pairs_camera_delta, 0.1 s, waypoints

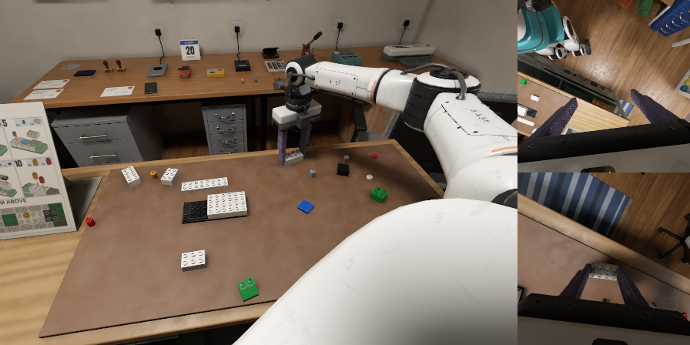R 104 -55 765, 1 73 68, 90 -30 31, 63. L -454 171 -41, 0 73 68, -73 46 -50, 128. Base. Head -43 43. Camera 1371, 0 -73 -68

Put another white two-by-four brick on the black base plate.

R: position x=-1 y=-6 z=-7 rotation rx=+0.1 ry=-0.7 rz=+0.0 grip=-10 | L: position x=+0 y=+0 z=+0 | base forward=+0 left=+0 turn_left=+0.0 | head pan=+0.7 tilt=-0.1
